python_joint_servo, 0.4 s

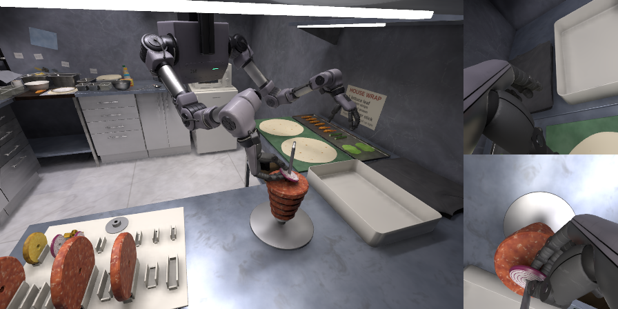R joints 46 -4 73 21 -99 133, 699 -138 225, 52 76 -38, -21 -32 -92, 12, tips 14 33 124, 22 60 126, 5 60 125, -12 43 55, -28 40 51. L joints 28 27 95 26 -86 2, 592 424 207, 0 0 -100, -100 0 0, 96, tips 15 12 123, 26 -105 124, 5 -106 125, -16 -106 122, -40 -102 103. Torso joints 573. Base. Camera 1020 -592 590, -67 55 -50, 63 78 1
right.servo_j([0.801, -0.076, 1.269, 0.364, -1.721, 2.329])
right.gripper.move(0.012)
right.move_thumb(0.014, 0.033, 0.124)
right.move_index(0.022, 0.060, 0.126)
right.move_middle(0.005, 0.060, 0.125)
right.move_ring(-0.012, 0.043, 0.055)
right.move_little(-0.028, 0.040, 0.051)
left.servo_j([0.485, 0.463, 1.665, 0.459, -1.493, 0.043])
left.gripper.move(0.096)
left.move_thumb(0.015, 0.012, 0.123)
left.move_index(0.026, -0.105, 0.124)
left.move_middle(0.005, -0.106, 0.125)
left.move_ring(-0.016, -0.106, 0.122)
left.move_little(-0.040, -0.102, 0.103)
torso.move(0.573)
base.move(0.000, 0.000, 0.000)

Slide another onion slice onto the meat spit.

right.servo_j([0.793, -0.069, 1.282, 0.371, -1.727, 2.329])
right.gripper.move(0.015)
right.move_thumb(0.014, 0.031, 0.124)
right.move_index(0.021, 0.060, 0.126)
right.move_middle(0.005, 0.062, 0.125)
right.move_ring(-0.012, 0.042, 0.056)
right.move_little(-0.027, 0.040, 0.051)
left.servo_j([0.484, 0.463, 1.666, 0.459, -1.493, 0.043])
